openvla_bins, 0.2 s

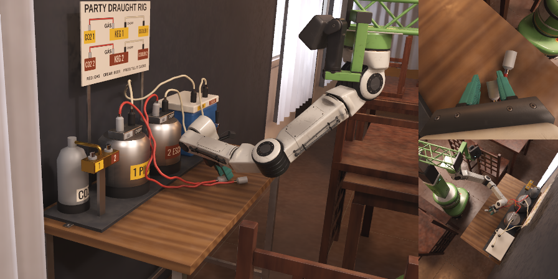R 61 128 1866, 38 74 55, 57 28 -77, 38. Camera 696, 6 -95 -29

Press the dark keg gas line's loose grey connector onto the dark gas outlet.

126 134 129 128 128 128 103
